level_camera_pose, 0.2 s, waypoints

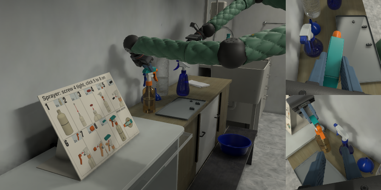R 241 195 1708, -78 48 -40, -45 0 89, 30. L 35 286 1509, 42 70 58, 75 9 -65, 24. Base. Camera 535, 0 28 96, 100 0 0
R560549677422548460455500589030 L509571627542570558575509435024 B500500500

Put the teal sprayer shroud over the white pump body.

L509573627546571553575500434000
